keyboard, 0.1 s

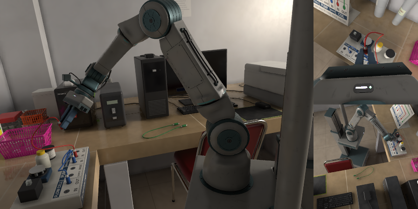R -358 262 719, -53 70 -48, -74 -10 67, 12. Base. Camera 486, -2 29 96, 100 8 0

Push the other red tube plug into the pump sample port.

> d6 f14 s12 k3 e1 j1 x12
